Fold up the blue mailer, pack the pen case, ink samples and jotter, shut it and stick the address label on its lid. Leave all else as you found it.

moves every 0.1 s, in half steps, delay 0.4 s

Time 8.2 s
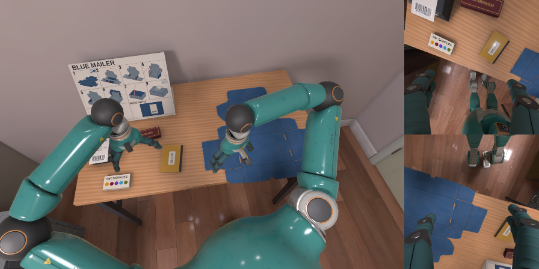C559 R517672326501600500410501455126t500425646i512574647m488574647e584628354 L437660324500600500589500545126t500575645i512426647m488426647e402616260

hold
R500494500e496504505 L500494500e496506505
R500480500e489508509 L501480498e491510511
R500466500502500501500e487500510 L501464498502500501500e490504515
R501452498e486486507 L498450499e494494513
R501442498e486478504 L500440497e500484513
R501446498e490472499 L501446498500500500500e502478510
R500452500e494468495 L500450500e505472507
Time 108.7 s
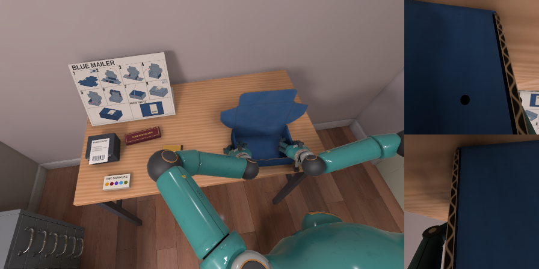C559 R583713363498564576400502496005t500490643i512512644m488512645e656658329 L523715359491567573401499489004t500512644i512492644m488492646e466637305

Rt500503499m500498499 L499520502t500483492i500509496m500515493
R503534503t500501500m500499500 L499526502t500494498i500503499m500505498
R503536503t500499500m500501500 L499534502t500501500i500499500m500499500
R503538503t500498500i500502500m500503500 Lt500502500i500498500m500498500
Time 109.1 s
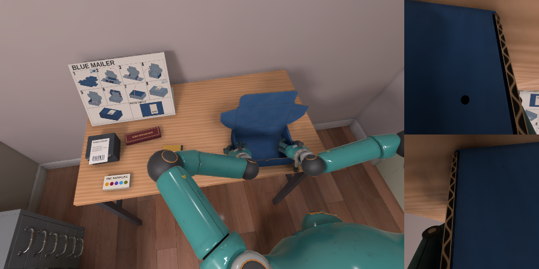C559 R583714363498566575400501496007t500488644i512514645m488512645e656658329 L523715359491567573401499489004t500513644i512492644m488492646e466637305

R503534503t500497499i500504500m500504500e491520495 L497532500t500502500i500496500m500496500
R503520503510500498500t500497499i500505500m500505500e493510499 L496516499509500502500t500503499i500495500m500495500
R503500503505500497500t500485500i500513501m500513501 L494496498509502502500t500513500i500485502m500484500
R504466501498500499500t500478501i500521501m500521501 L494464495503504500500t500523501i500473503m500477501e488468490
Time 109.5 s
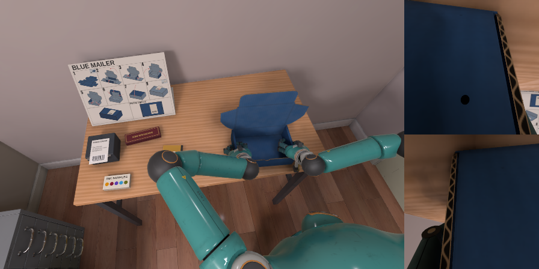C559 R583714362497567575400501496009t500487645i512515645m488512645e656658328 L524715359491568573401499489007t500515644i512492644m488491646e466637305

R501430496490500499500t500480501i500522501m500519501 L498430490494506498500t500519501m500478500
R500406487482498500500i500512501m500513500 L500406484481506497500i500485501
R500412482476496500500i500503500m500506500 L501410480474504496500m500493500
R499444489483498501500i500499500 L503442487483502496500
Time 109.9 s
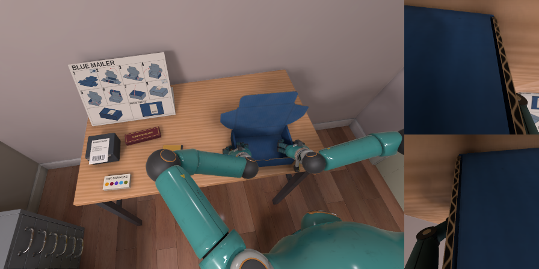C559 R583714362498571571400502495028t500477644i512523645m488521646e657656329 L523714358492570571401499490025t500523644i512482645m488481646e466636305

Ri500499500 L501484496493502499500
R500504500497500500500
L500502503
hold
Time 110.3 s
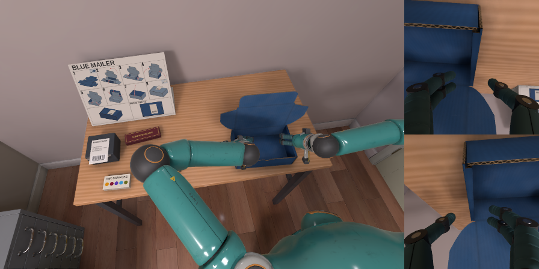C559 R583695359496580560400500494059t500462645i512539646m488537646e660644330 L523695355496579561400500493058t500539645i512463646m488463646e462619299

hold
hold
R500506500 L501506498
R501506498 L501508498
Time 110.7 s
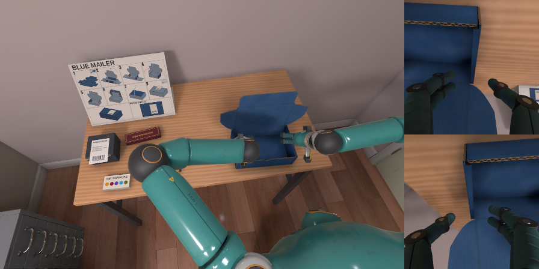C559 R584694359496581558400500494059t500461645i512538646m488537646e660642330 L523695355496580560400500494059t500539645i512463646m488463647e461617298

hold
hold
R500504500
hold
R504484501495502503500 L491500495494496498500t500507500i500492500m500492500
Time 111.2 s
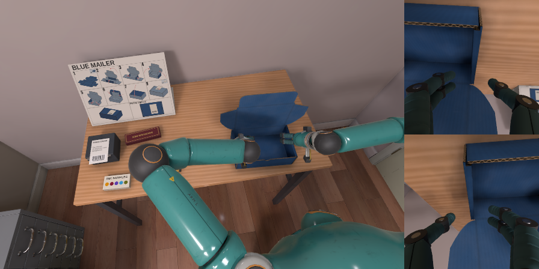C559 R584695359496581558400500494059t500461645i512538646m488537646e660642330 L524695355496580560400500494059t500539645i512463646m488463647e461617299

R516448506484504510500 L474494488484486494500t500516500i500484500m500484500
R525422511476506516500e547444482 L459488483477478490500t500521500i500477500m500477500
R531416516472508521500 L455490482474476488500t500526500i500478500m500476500e478478471
R534422521473510522500 L452492485472474489500t500521501i500478500m500478500e481480473
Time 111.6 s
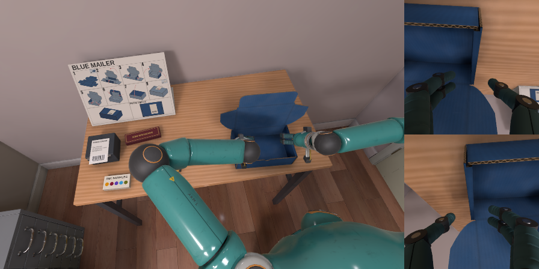C559 R584695359496581558400499494059t500461645i512538646m488537646e660642330 L523696355496581559400500494059t500539645i512463646m488463647e461617299

R539430528476510522500 L449490488472474492500t500512501e484484476
R541438535478512523500 L447492491474474491500t500505500i500492499m500493499
R542450541479514524500 L443496493474472491500t500504499
R542462546479516524500 L442500497474472494500t500502499i500499500
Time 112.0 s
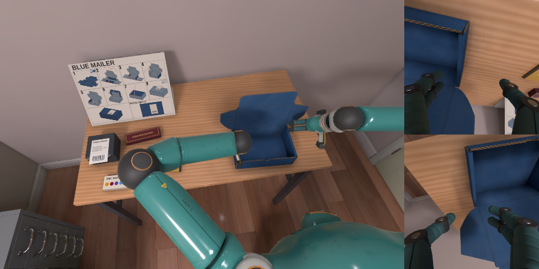C559 R589679361488589543401486501059t500461645i512538646m488537646e669633326 L515693351494590544403505477111t500565646i512438647m488437647e457614293

R542470552479516524500 L441500505478470495500
R543480555481516526500 L440504509480468496500
R543490558482516524500 L440510512480468496500
R546500560482514524500 L443514514481468497500
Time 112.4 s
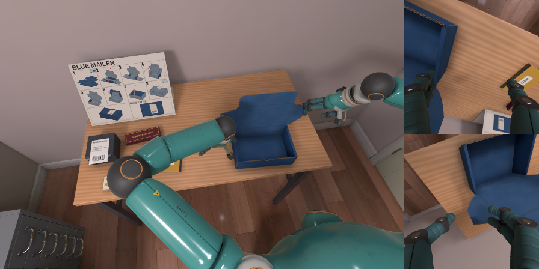C559 R598666369475592530406469514059t500461645i512538646m488537646e678627320 L503692349494597524410505457126t500575646i512427646m488426647e454611288

R550510561481514526500 L446516517486466498500e507510514
R555516562482514527500 L446518517489464501500e508510515
R561524560482514527500 L447518515492464501500e505514512
R553518548489512522500 L450514512493464499500e503510508
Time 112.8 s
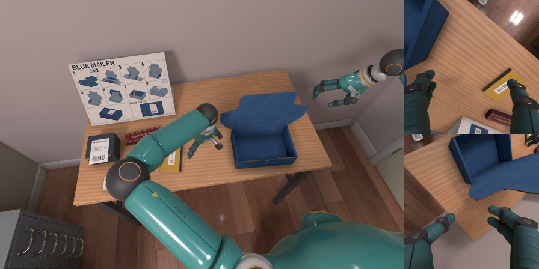C559 R607662381460589521416455530059t500461645i512538646m488537646e681629318 L490693350494600507423499436126t500575646i512426647m488426646e452613287

R529516525494506510500 L451518508494462500500
L451510505499462502500
L449504498503462500500
L450500491504462498500
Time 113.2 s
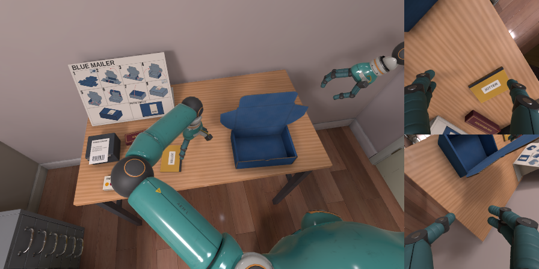C559 R619665393444582514430445545059t500461645i512538646m488537646e681634318 L478696354494600497443494418126t500575646i512426647m488426646e453616290

L451492487505464497500
L449486480510464495500
R500502500 L448480474511464493500
L459482478510472495500
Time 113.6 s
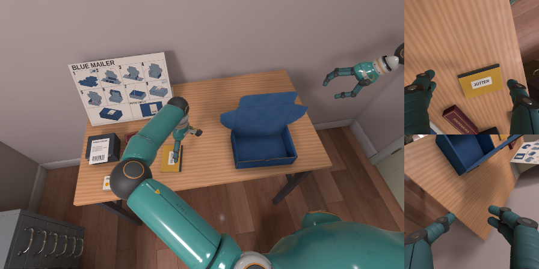C559 R621666395442580513432443547059t500461645i512538646m488537646e680636319 L467698354495600494469493405126t500575646i512426647m488426646e452618289

L481490489504486498500
hold
L502500501
hold
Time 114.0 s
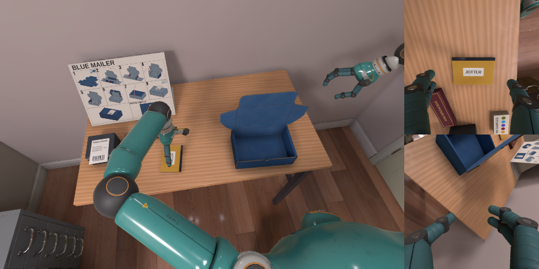C559 R621666395442581514432444547059t500461645i512538646m488537646e680636319 L456695350500600500496500400126t500575646i512426647m488426646e446617280

hold
hold
R500496500 L500498500
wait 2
R500500500
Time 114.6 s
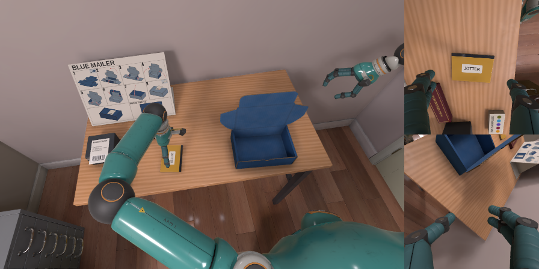C559 R621666395442581513432444547059t500461645i512538646m488537646e680636319 L455694349500600501499501400126t500575646i512426647m488426646e444616277

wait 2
Lt500503499i500498499m500498499
Lt500510494i500490495m500490495
Lt500519488i500480489m500480489
Lt500523483i500476485m500476485
Lt500519485i500481486m500481486
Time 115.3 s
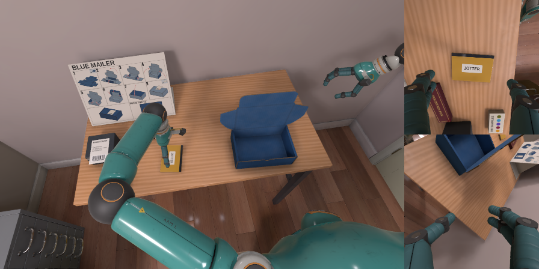C559 R621666395442581514432444547059t500461645i512538646m488537646e680635319 L455694349500600501499501400126t500575645i512426647m488426646e444616277

Lt500510490i500489491m500489491
hold
hold
L497506500t500500501i500500499m500501501
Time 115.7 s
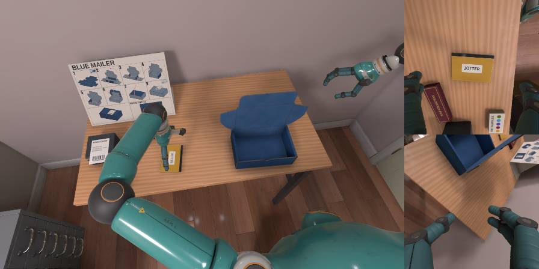C559 R621666395442581514432444547059t500461645i512538646m488537646e680635319 L455694349500600501499501400126t500595632i512405635m488405635e444616277

L494542500499502502500t500492508i500510506m500511507e504508511
L493582502497502500500t500488510i500513508m500513508e507522522
L496598502t500488510i500513508m500512508
L497592500500502500500t500496503i500502502m500500499
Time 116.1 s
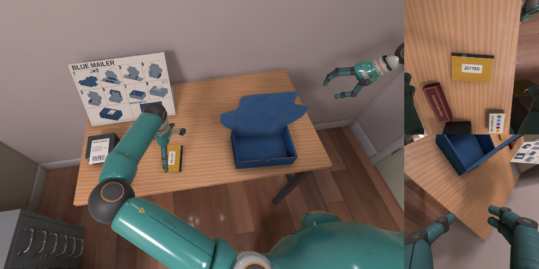C559 R621666395442581513432444547059t500461645i512538646m488537646e680635319 L455694349500600501499501400126t500601626i512398629m488399630e444616277

L498574499t500488507i500509505m500507504
L500548500t500497502i500502501m500503502
L502522501t500491505i500508504m500509505
Lt500503498i500499500m500500501
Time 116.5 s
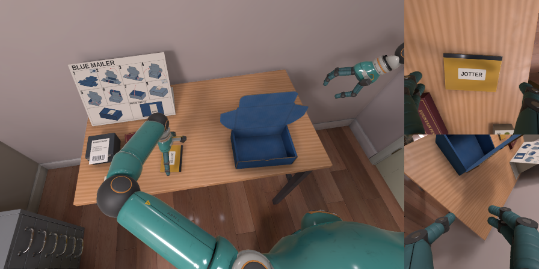C559 R621665395442581514432444547059t500461645i512538646m488537646e680635319 L454711349500600500498500400126t500590636i512411637m488411638e446621281

R500500500 L501504498t500502499i500499500m500499500
Lm500498499
Lt500498502i500503502m500505503
Lt500489507i500512507m500513507
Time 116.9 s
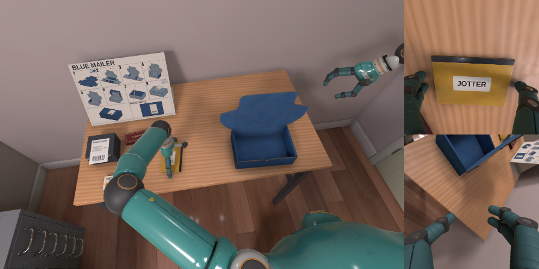C559 R621665395442581514432444547059t500461645i512538646m488537646e680635319 L454719349500600500497500400126t500585639i512416640m488416640e446626283

Lt500488507
Lt500486507i500512506m500513506
Lt500487505i500513504m500513504
L497510497t500488504i500512503m500512503
Lm500509502
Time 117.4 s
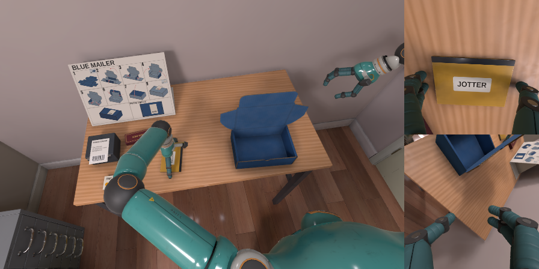C559 R621665395442581513432444547059t500461645i512538646m488537646e680635319 L454719349500600500497500400126t500586639i512416641m488416641e446626283

Li500509501m500509501
Lt500490504m500509502
Lt500488504i500509502m500509502
Lt500489503
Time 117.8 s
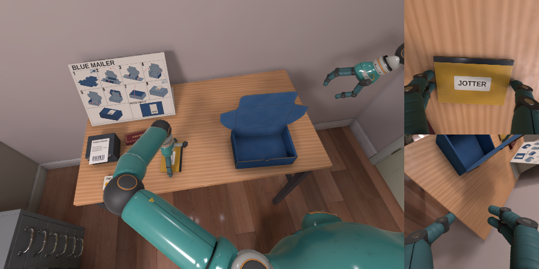C559 R621665395442581514432443547059t500461645i512538646m488537646e680635319 L454718349500600501497500400126t500580642i512426645m488426645e446626283

hold
Lt500489503
Lt500489503
hold
Lt500489503
Li500505502m500505502
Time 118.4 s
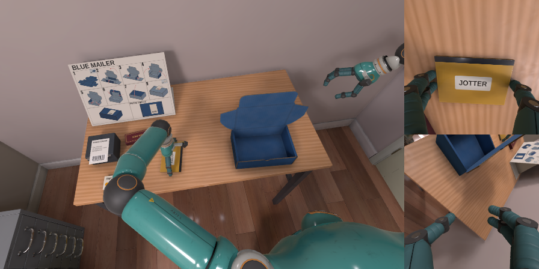C559 R621666395442581513432443547059t500461645i512538646m488537646e680635319 L454718349500600500497500400126t500577642i512430645m488430645e446626283

Lt500489503
Lt500492504i500506502m500506502
Lt500486505i500512503m500512503
Lt500479506i500517504m500517504
L498514496t500476506i500518504m500518504
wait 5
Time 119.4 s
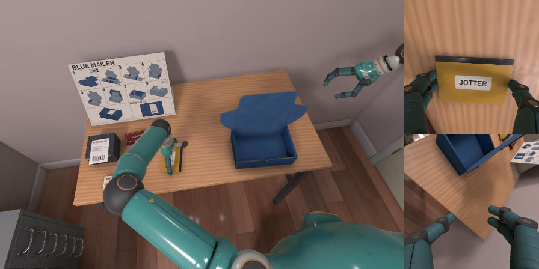C559 R621665395442581514432443547059t500461645i512538646m488537646e680635319 L454718349500600500497500400125t500574644i512432646m488432646e446626283

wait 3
L501470498
L510428501497504500500
L538416514497516500500e510460503
L570438520492526501500e528470532
L587460522490534502500
L588474517492536501500
L585478505493536499500
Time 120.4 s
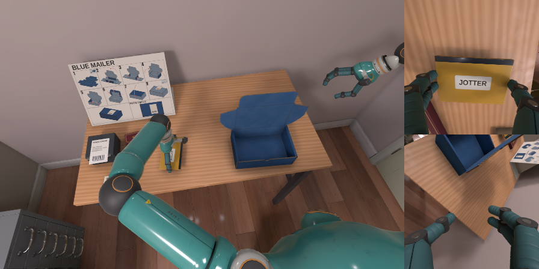C559 R621665395442581514432444547059t500461645i512538646m488537646e680635319 L457706350500600499492499400125t500574644i512432646m488432646e447621282

L582474494494538498500
L580472487497538497500e517480511
L579474481500536497500e515480510
L579476475500536497500e513484509
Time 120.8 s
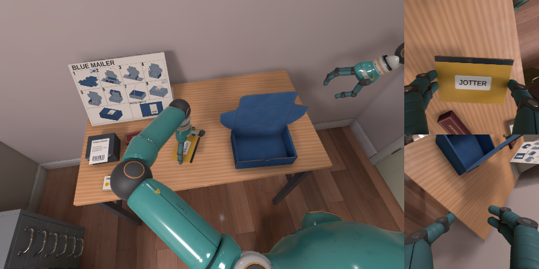C559 R621665395442581513432444547059t500461645i512538646m488537646e680635319 L474700353498600493469493405125t500574644i512432646m488432646e452618289

L577476474501538496500e515484510
L579480478503538497500
L582484481503536497500
L584484488504536495500
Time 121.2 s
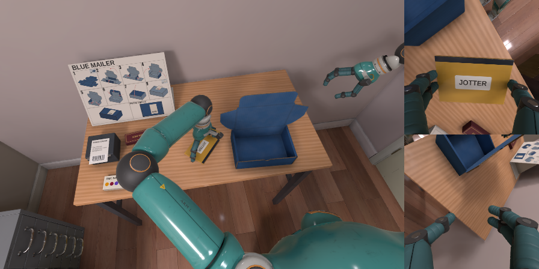C559 R621665395442581513432444547059t500461645i512538646m488537646e680635319 L492694350498600492444492418125t500574644i512432646m488432646e456615293

L586490492505538497500
L588494502504538498500e545494536
L590498511503536497500e556498542
L592504521503536497500e563506546
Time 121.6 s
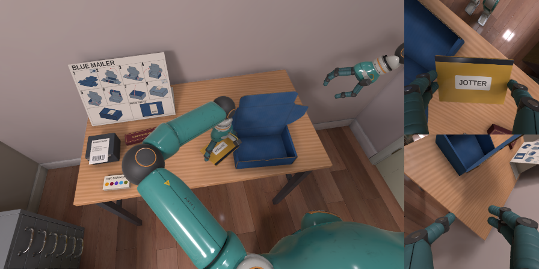C559 R621665395442581513432444547059t500461645i512538646m488537646e680635319 L509689345498600495423495437125t500574644i512432646m488432646e460612295

L592510528504536498500t500479505e570512547
L592512537504538498500e576520547
L587516540501536498500e580522542
L568544532498528499500
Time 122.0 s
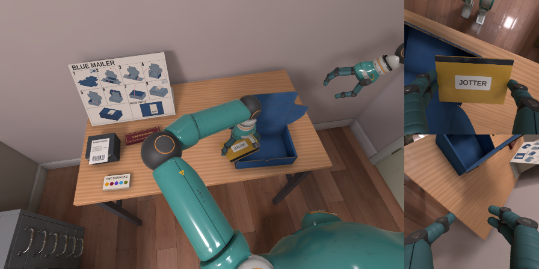C559 R621665395442581514432444547059t500461645i512538646m488537646e680635319 L529688347499600498408498461125t500574644i512432646m488432646e470611303

L546570523501518498500
L521594513501508498500
L505600504
L500582500e509542508
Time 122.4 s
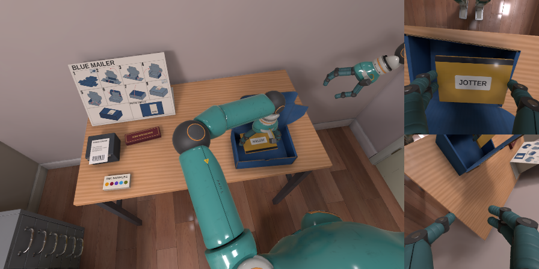C559 R621665395442581514432444547059t500461645i512538646m488537646e680635319 L548692354499600500401499487125t500574644i512432646m488432646e486615313

L500556500
L500526500
hold
hold
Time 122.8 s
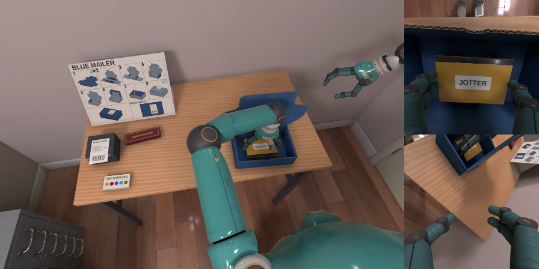C559 R621665395442581513432444547059t500461645i512538646m488537646e680635319 L552712356500600499400500493125t500574644i512432646m488432646e494627317

hold
L500504500t500485504i500513503m500512503
L500506500t500495501i500504501m500504501
L500502500t500501500i500499500m500499500
L500498500t500502500i500498500m500498500
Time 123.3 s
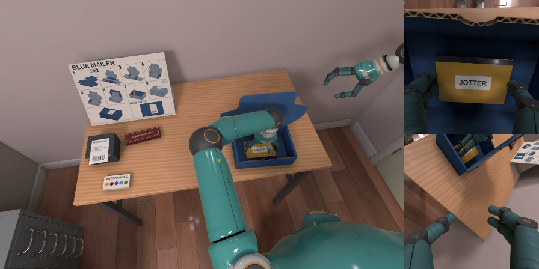C559 R621665395442581514432444547059t500461645i512538646m488537646e680635319 L552717357500600500400500493125t500574644i512432646m488432646e495631318

L500486500t500503500i500497500m500497500
L500468500t500503500i500496500m500496500
L498440499t500503499i500493499m500493499
L500420500t500501500
L500412500t500499501i500497500m500497500e495446490
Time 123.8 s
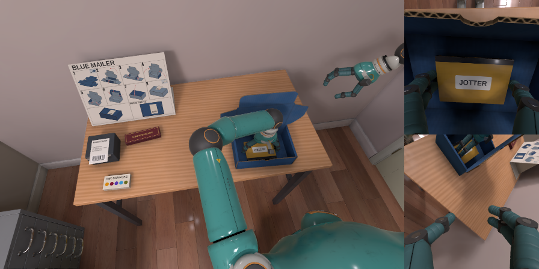C559 R621666395442581513432444547059t500461645i512538646m488537646e680636319 L552717357500600500400500493126t500576644i512430646m488430646e495631318

L500416500
L500448500i500501501m500501501
L500486500m500501500
Li500501500m500501500
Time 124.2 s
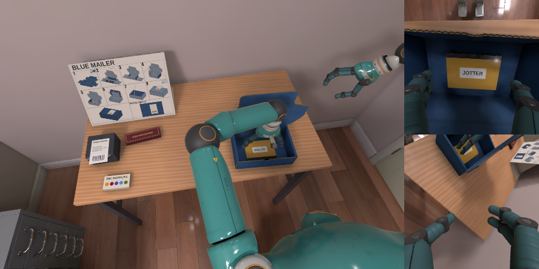C559 R621665395442581513432444547059t500461645i512538646m488537646e680635319 L552703356500600500400500493126t500579643i512423645m488423645e493625317

hold
L493498499500502500500t500498501i500502501m500501500
L459488496500502503500t500494502i500505502m500503501
L423480495500504503500t500498501i500502501m500501501
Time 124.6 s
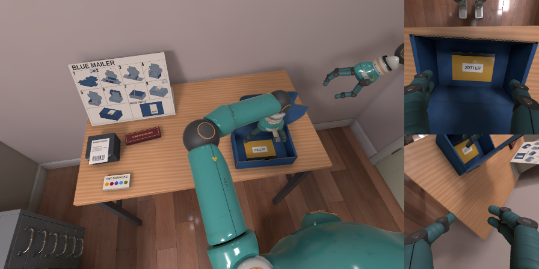C559 R621666395442581513432444547059t500461645i512538646m488537646e680635319 L552694357500600500400500493126t500578644i512423645m488424645e492618316

L405478495t500496501i500503501m500503501e428484467
L400482496499504502500t500501500i500499500m500500501e427486462
L402486498499504502500e435492463
L401490499497504500500m500499500e439494461
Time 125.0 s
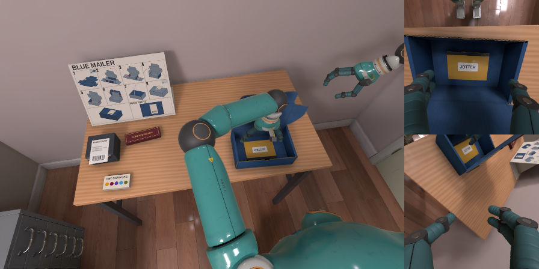C559 R621665395442581513432443547059t500461645i512538646m488537646e680635319 L544691356499600500400499495126t500574646i512427647m488425646e485616313

L399498501497504500500e445502463
L400502504498504499500e447502460
L401504508500504500500
L401508508499504502500
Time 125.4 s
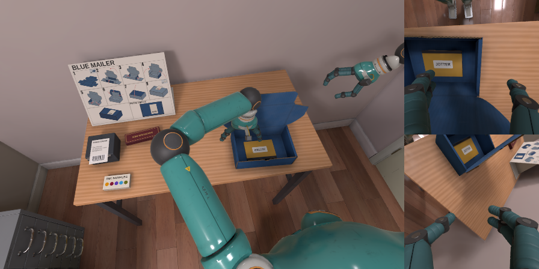C559 R621665395442581514432443547059t500461645i512538646m488537646e680635319 L525688355499600500400499497126t500575646i512426647m488425647e474615307

L403510509497504500500
L408510509498504499500
L442506506
hold
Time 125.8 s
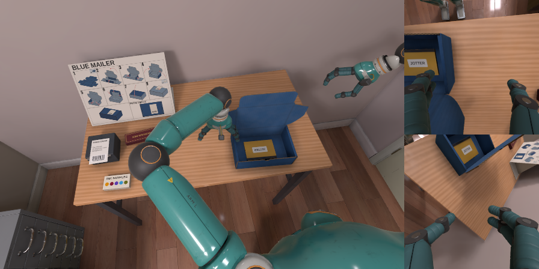C559 R621665395442581514432444547059t500461645i512538646m488537646e680635319 L503689356500600498400500500126t500575646i512426647m488425647e462615298

hold
L503500500
hold
hold
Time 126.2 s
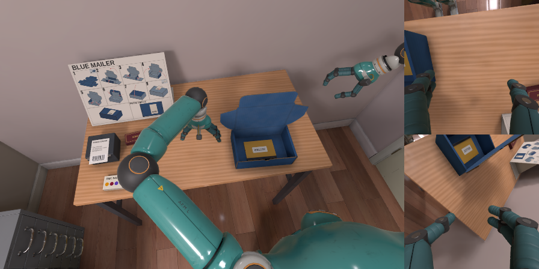C559 R621665395442581513432444547059t500461645i512538646m488537646e680635319 L487690358501600497400501503126t500575646i512426647m488425647e456618293

L500500500 B500502505
B498508519
B497515537
L494502498500500500500 B495520550
B495521552
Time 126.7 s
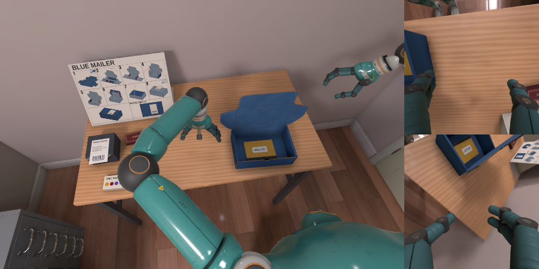C559 R621665395442581513432444547059t500461645i512538646m488537646e680635319 L488690358500600497400500503126t500575646i512426647m488425646e456618293

B496517543
L504498501 B498510526
L506498502
hold
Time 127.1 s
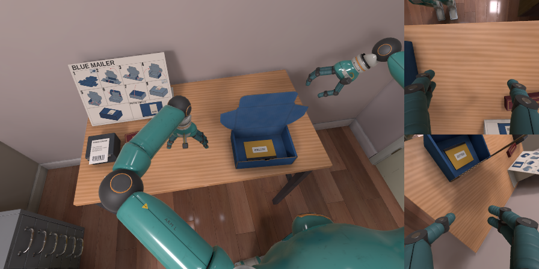C559 R599666397441581508428443540059t500461645i512538646m488537646e665635327 L470690347500600497400500493126t500575646i512426647m488425646e445618279

hold
hold
hold
hold
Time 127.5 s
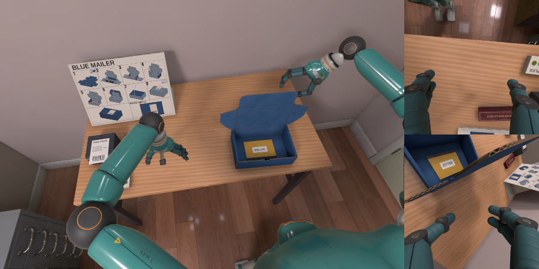C559 R579665396441581503424444533059t500461645i512538646m488537646e651635333 L455690335501600498401500484126t500575646i512426647m488425646e436618266

hold
L460504497
L421510493500502500500
L403512491
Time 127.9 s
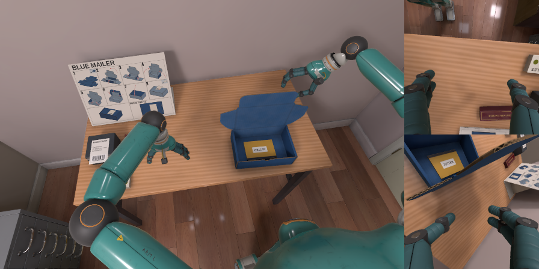C559 R580665397441581503425444533059t500461645i512538646m488537646e652635333 L456690336500600497401500484126t500575646i512426647m488425646e437618266

L406510490500502500500
L407510489499502502500e492508488
L408508485499502502500e494506492
L408504482500502503500e492508488
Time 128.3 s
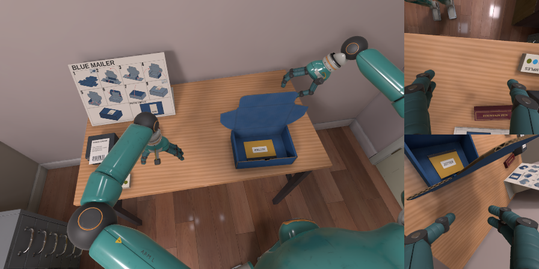C559 R581666397441581503425444533059t500461645i512538646m488537646e652635333 L448691335500600497401500485126t500575646i512426647m488425646e435619264

L409504477502504501500e492508485
L411502472502504501500
L412498467504504501500
L415498461504504501500
